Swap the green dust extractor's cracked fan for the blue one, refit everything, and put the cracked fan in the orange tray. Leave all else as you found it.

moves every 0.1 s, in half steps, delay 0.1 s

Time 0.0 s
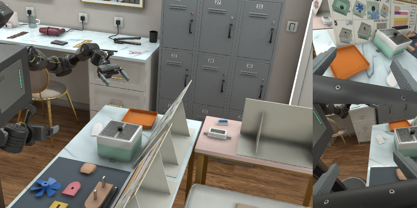C526 R402670540508534594600499492110e342675455 L459683685557531424420499440110e369692756

hold
R500498500 L500496500
R500490500e500490500 L500490500e500490500
R500478500e500478500 L500478500e500478500
R498466500e498464500 L500468500e498466500
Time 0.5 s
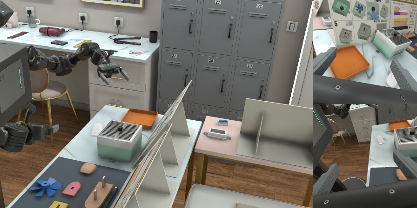C526 R402667540508534594600499492110e342673455 L459681685557531424420499440110e369690756

R498458500e500458500 L498458500e500458500
R500448500e502454500 L498448500e502452502
R500446500e506454501 L500446500e504450502
R500452500e502456500 L500452500e502452500
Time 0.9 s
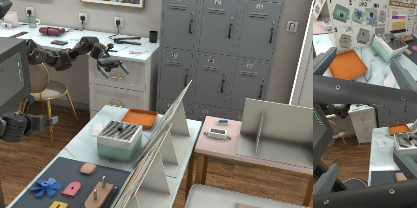C526 R402657540508534594600499492110e342664455 L459671685557531424420499440110e369681757

R500452500e500454500 L500452500e500454500
R500454500e500454500 L500452500e500454500
R500454500e500454500 L500452500e500454500
R500454500e500454500 L500454500e500454500
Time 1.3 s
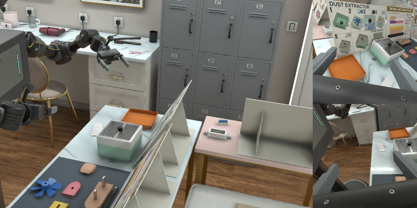C526 R402649540508534594600499492110e342657455 L459663685557531424420499440110e369673757

R500456500e498454500 L500458500e498456500
R500456500e498456500 L500458500e500456500
R500458500e500458500 L500458500e500458500
R500456500e500458500 L500456500e500456500
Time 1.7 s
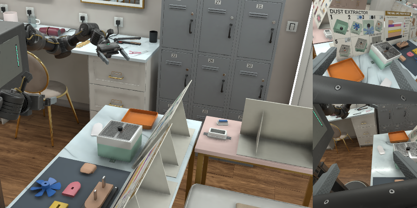C526 R402640540508534594600499492110e342648455 L459654685557531424420499440110e369664757

R500456500e500456500 L500456500e500456500
R500456500e500456500 L500456500e500456500
R498458500e500458500 L500456500e500458500
R498456500e500458500 L500456500e500458500
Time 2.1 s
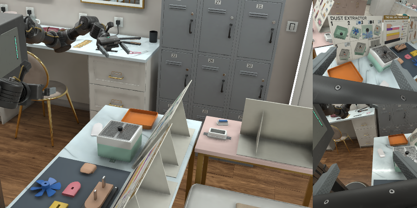C526 R402630540508534594600499492110e342637455 L459644685557531424420499440110e369653757

R500460502e498458500 L500458500e500460500
R500460500e500458500 L500460500e498460500
R500458500e500458500 L500458500e498458500
R500458500e500456500 L500458500e498458500
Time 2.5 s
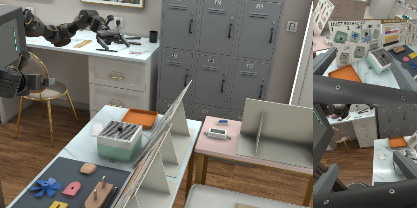C526 R402623540508534594600499492110e342631455 L459636685557531424420499440110e369647757

R500466500e496460500 L498466500e496464498
R500476500e496468500 L498476500e496474496
R500488500 L500488500e498486498
R500496500
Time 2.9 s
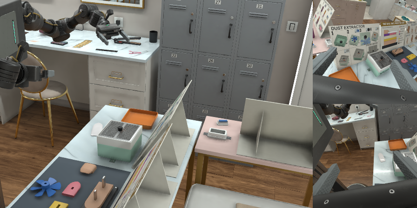C526 R402616540508534594600499492110e342622455 L459630685557531424420499440110e369639756

hold
hold
hold
hold
B500500497
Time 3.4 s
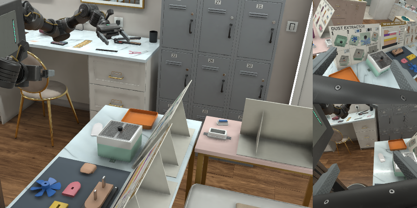C526 R402616540508534594600499492110e342622455 L459630685557531424420499440110e369639756

B500500486
B500500469
R498500496 L500500496 B500500457
B500500457
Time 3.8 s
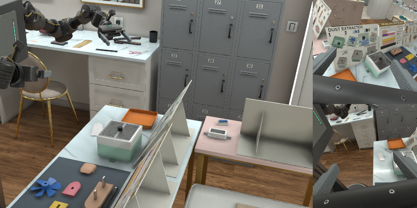C526 R399616538512535593599499488110e335622454 L462630680554531422418499443110e375639754

B500500468
hold
R501498506 L499500508
R503498508 L501500508
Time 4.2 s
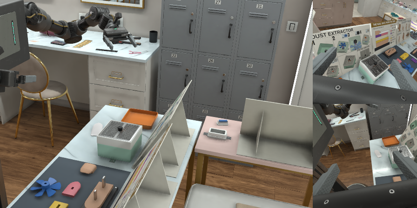C526 R391616529521534592598499478110e320622453 L467630665546532417413499451110e388639748

hold
hold
L498498496
hold
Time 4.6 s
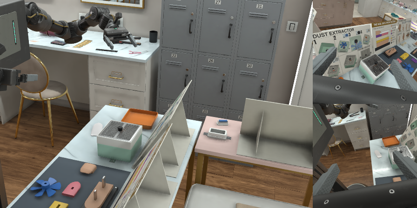C526 R392616530520534592598499479110e321622453 L467630666546531417413499451110e388639749

hold
hold
R520520520498506502460 L503530490504488504460
R541540538496510504460 L506564476509476511460
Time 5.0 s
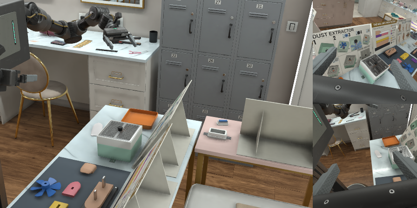C526 R392616530521535592598499478110e322623454 L467630666547532417413499450110e387640748

R560558552494514503460 L507592465513464515460
R571566559491518505460 L511604463514460517460
R574572565491520505471 L509610463514458517465
R574570567491520505500 L507612463514456519500
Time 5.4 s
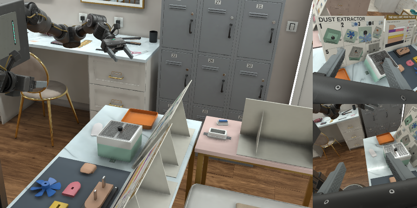C526 R404629541528539587595502468067e337633459 L469649659561544434428496430063e389649742

R572570565489520505500 L505610464516456520500e535564429
R573570563489520505500 L503608462516456520500e537566419
R573572563489520505500 L503604464516458518500e536562415
R575570563491520505500 L503594468515462515500
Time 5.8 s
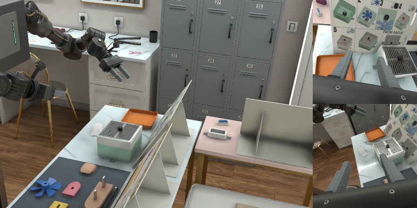C526 R419643554538546581590503457060e353643469 L470671652571558460453496412050e395662726

R572570565491520505500 L502576476511470513500
R572570567491522505500 L502556482509478509500
R572572567489522505500 L499530492506488505500
R570572565489520505500 L498510498
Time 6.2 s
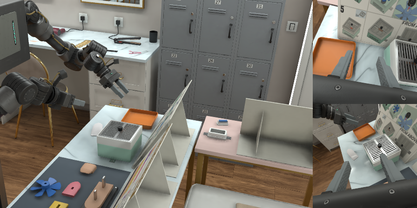C526 R434657567546552572583503445060e366653484 L470686647572566479471500404050e398668715

R571570563490520503500 L500502502
R572572565491520505500
R573572563491520505500
R571572563491520505500
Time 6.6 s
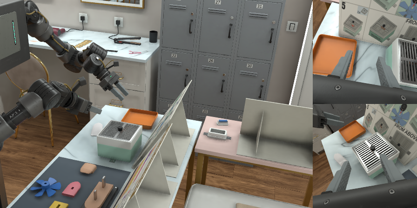C526 R449672580552558562575503434060e375659500 L470686647572567479472500404050e398668715

R567568558490520503500
R561562554492518503500
R550548545494516503500e518516568
R535536531496512502500
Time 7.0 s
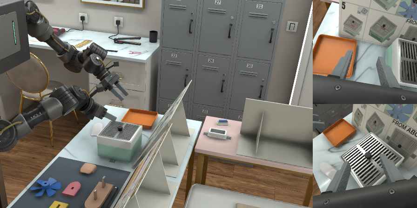C526 R462685592557563552567501426060e380663515 L470686647572567479472500404050e398668715

R519520516
R508508503498504500500
R502500498
hold
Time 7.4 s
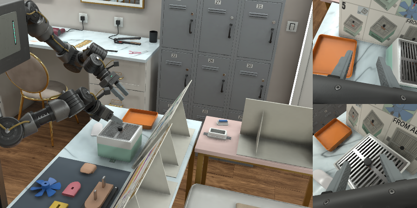C526 R465688595559564549564500423060e381664519 L470686647572567479472500404050e398668715

hold
R513516511500500500484
R524534520
R524544520
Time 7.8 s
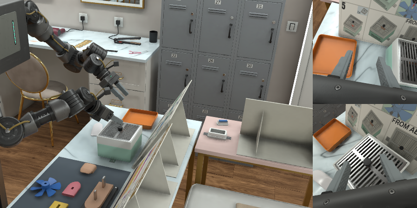C526 R466689596559564549563500423060e381664519 L470686647572567479472500404050e398668715

R519544514
R509538507
R502534502
R498520500
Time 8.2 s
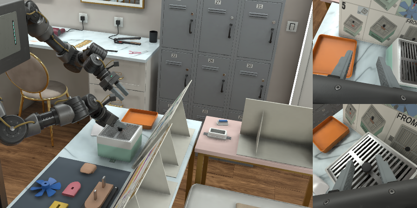C526 R470698599559565549564500423044e382665523 L470686647572567479472500404050e398668715

hold
hold
R500502498500500500460
R500500498500500500460
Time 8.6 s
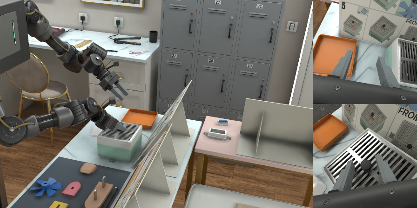C526 R470701599559564549564500423044e381666524 L470686647572567479472500404050e398668715

R500500500500500500460
R500498500500500500467
hold
R500500500
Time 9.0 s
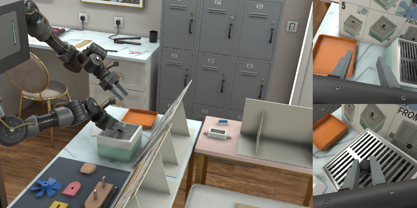C526 R470701599559564549564500423021e381666524 L470686647572567479472500404050e398668715

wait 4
R500474500
R496450502e510492499
R486440503
R468452503
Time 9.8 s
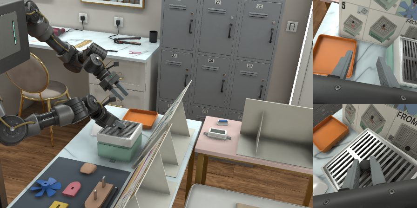C526 R470695599559565548563500423021e382665523 L471686647572567479472500404050e398668715

R446468501
R425486503
R403498505
R389500506e439540482
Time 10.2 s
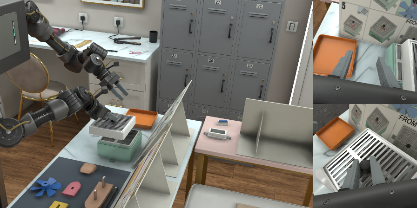C526 R460690600559564548563500423021e379667520 L471686647572567479472500404050e398668715

R385498508
R389500508 L499500494500498500525
R403504507 L497506468
R423512505 L492512435
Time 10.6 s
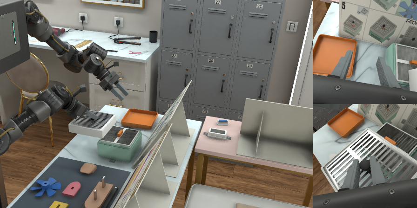C526 R435690601559564548563500423021e364675516 L470686646572567480473500404050e399669713

R445530503 L489518403
R462550501 L488518386
R478572500 L485520380e564474460
R492586499 L484520388e573462452
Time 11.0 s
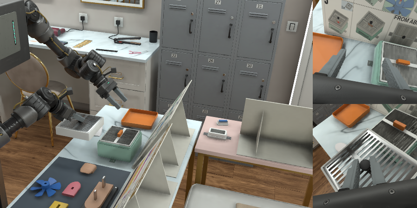C526 R425697602559565549564500423021e352681515 L468690626572567480473500404075e407669702

R498586502 L486520392e572464436
R500576498 L489516399e565466428
R500560498 L489514417e544480434
R500544498 L491510439e525488448
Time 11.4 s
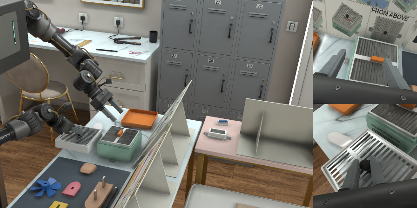C526 R425713602559565549564500423021e343684516 L466694605572567480473501404075e420663688

R500522500 L495506467e511494473
Le503498490
hold
hold
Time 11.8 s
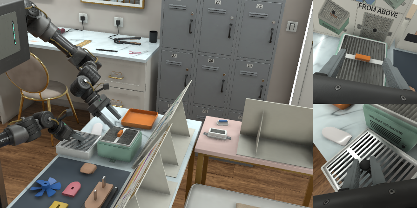C526 R425718602559564549564500423021e342685516 L465695599572567480473500404075e421662685

hold
L513518493500500502487
L527534490
R500500500 L533544491
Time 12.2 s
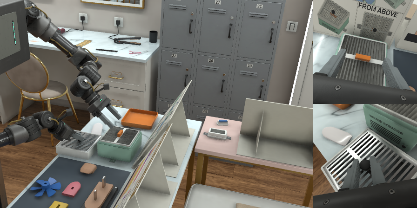C526 R425718602559564549564500423021e342685516 L465696599571567480473500404075e422661685

L524544496
L512540499
L502534500
L498522500
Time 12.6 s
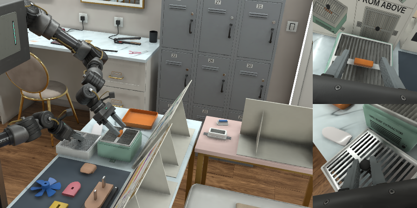C526 R425718602559564549564500423021e342685516 L471705597571567480473500404062e430652683

hold
hold
L500500500500500500460
L500500500500500500460
L500498500500500500460
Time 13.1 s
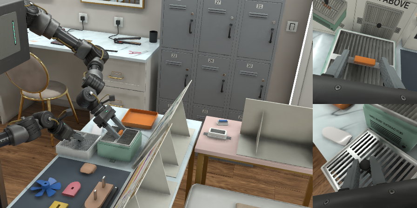C526 R425718602559564549564500423021e342685516 L471708597571567480473500404062e431651683

L500498500500500500460
L500500500500500500460
L500500502500500500490
L498500500500500500490
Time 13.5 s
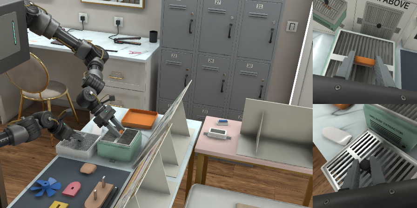C526 R425718602559564549564500423021e342685516 L471707598571567480473500404039e431651683

L498500500500500500490
hold
L500500500
hold
hold
hold
hold
R500500500500500500517
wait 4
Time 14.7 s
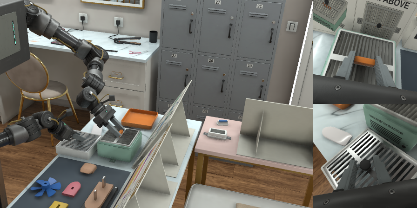C526 R425718602559564549564500423038e342685516 L471707597571567480473500404039e431651683

hold
R500488500 L500490500
R500464500500502500500 L498472502
R499450494498504502527 L497464514
R495456486498508504500e506496497 L493472533
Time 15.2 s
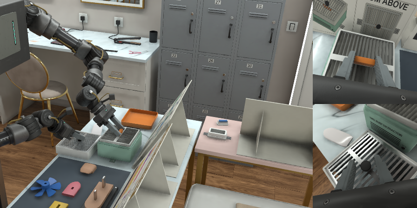C526 R425715602559564548563500423038e343685516 L470705597571567480473500404039e430652683

R487472465497512508500e493496485 L485486557
R478490438497514510500e477492466 L478494582
R470500411495516510500e469488447 L475498600
R465504396495520512500e466482435 L474498606
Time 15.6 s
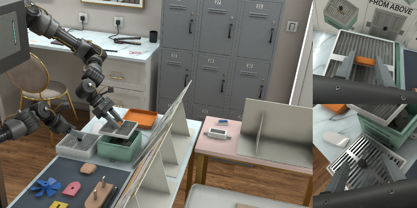C526 R422708595560568543557501418065e342683513 L468701608571567480473500404039e428652694

R462502388495522512500 L470502608
R462502388493522511500 L470500608
R462504388493522513500 L472502608e512400569
R462504390495522514500 L472502606e494428562
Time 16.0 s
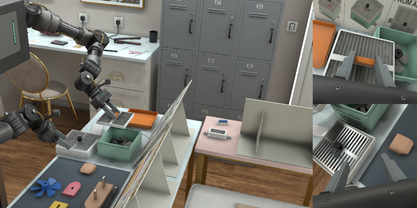C526 R415709573560574532545502411065e335678498 L462701630571567480473500404039e429637713

R462504390495520514500 L474502608e459470577
R462504392495520512500 L474500610e432496588
R462504392493522511500 L474500612e413500597
R461504398495520512500 L474498608
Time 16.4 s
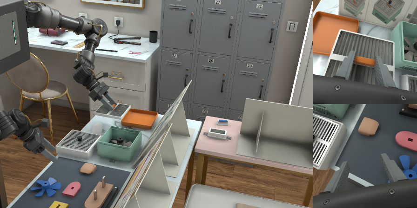C526 R406709548557580519529502404065e329666480 L456702655571568480473500404039e418627734

R468502411495518512500 L475500598
R476502428495514510500 L478502584
R484502452497508506500 L484512567
R492502477 L487526553
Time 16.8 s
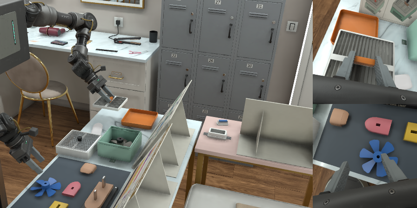C526 R400709533553584510519500402065e326658472 L451701672571567480473500404039e407623745

L491544537
L494562522
L499570506
L500570500
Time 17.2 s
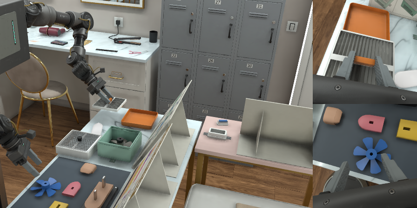C526 R399709530552585509517500402065e324656471 L449711680571567480473500404039e404627745

L500560500
L498548500
L498532500
hold
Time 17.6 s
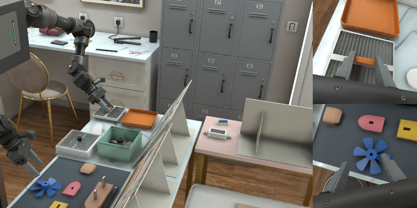C526 R399710530552585509517500402065e324656471 L449723680571567480473500404039e405633741

L500504500
hold
hold
R517522493500504500487
R533544489
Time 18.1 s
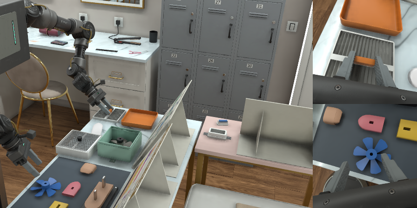C526 R399710530552585509517500402065e324657472 L449724680571567480473500404039e405634741

R537554487500504500500
R529550489500504500500 L500500500
R517546493
R506540497
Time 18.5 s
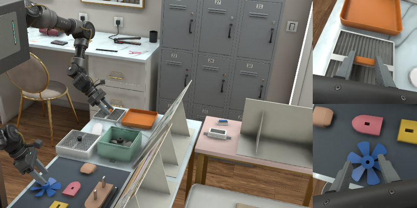C526 R405719527552585508515500401052e322662475 L449724680571567480473500404039e405634741

R502524498
hold
hold
R500500500500500500460
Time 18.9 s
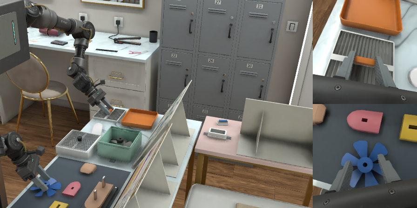C526 R406725527552585508514500401052e320664478 L449724680571567480473500404039e405634741

R500500500500500500460
R500500500500500500460
R500500500500500500460
R498500500500500500469
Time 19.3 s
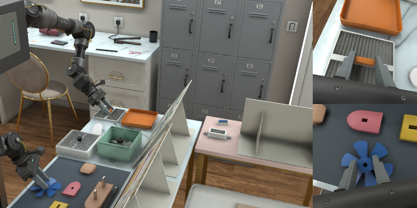C526 R406725527552585508514500401028e320664478 L449724680571567480473500404039e405634741

hold
R500500500
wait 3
L500500500500500500517
hold
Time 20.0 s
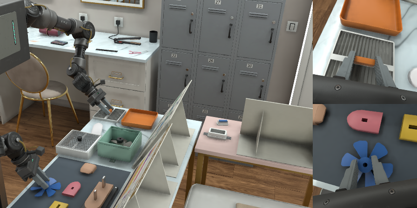C526 R406725527552585508514500401027e320664478 L449724680571567480473500404039e405634741

hold
hold
hold
hold
R500486500 L500484500502502500500
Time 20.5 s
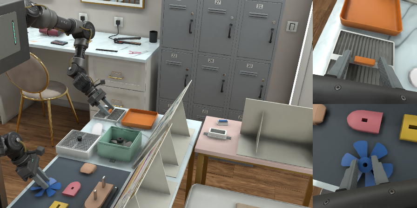C526 R406725527552585508514500401027e320664478 L449724680571567480473500404056e405634741

R500458502 L498452500506508503500
R502430502 L498426500516518505500
R502412502 L498414498525528508500
R510408503 L499416490531536511504
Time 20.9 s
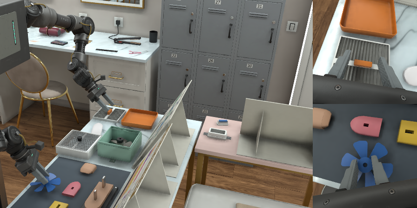C526 R406717527553585508514500401027e323661475 L449716680569569479468504405056e404627745

R523412508e621440477 L502424478533542513500
R533430513500494502500e614434480 L508444461533544513500
R539450516498480502500e580440483 L515464445533544513500
R540468520500468502500e547454486 L519484423533544513500
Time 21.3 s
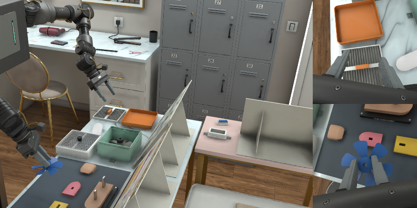C526 R410700529553584509516500401027e343651470 L449701676558579478443520421060e405612749

R544478524500464500500e537464491 L525494406533546513500
R550486527502462500500e536476501 L528500396533550513500
R557492531500462500500e539490512 L528502390533554515500
R557496533500464500500 L528504388533554515500
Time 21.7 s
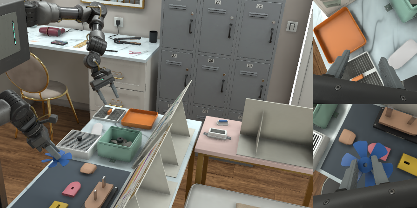C526 R420695535548585522541500409027e354643470 L454699655542588480416529454060e432606722

R553498533500468500500 L528502388531554515500
R544498526500472498500 L528500390529556517500
R534498519500478498500 L526500390527556516500
R521498512500486500500 L526500388525556516500
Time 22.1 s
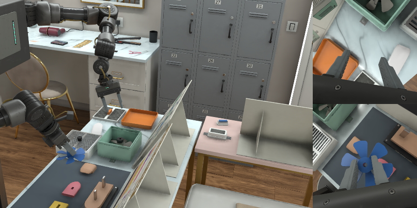C526 R431695541542585531560500420027e362643474 L460700633525596486403525496060e446602692

L526500388520558518500
L526500394518556518500
L523500404516550518500
L520500417513544515500
